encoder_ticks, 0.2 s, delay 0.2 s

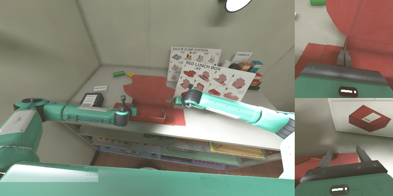R joints 64 50 -81 116 -136 72 -106, 591 -197 47, 49 8 -87, -3 -99 -11, 80. L joints 67 43 -102 125 3 -78 96, 558 138 45, 82 -5 -56, -7 -100 0, 2. Torso joints 688. Base. Head 3 47. Camera 131 5 598, 68 4 -74, 5 -100 0
2778,2614,1125,3369,504,2862,839,80,2813,2537,893,3476,2085,1155,3136,2,688,0,0,2048,2083,2587

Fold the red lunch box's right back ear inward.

2747,2578,1105,3443,437,2926,931,80,2811,2533,890,3457,2097,1169,3131,0,687,0,0,2048,2083,2587
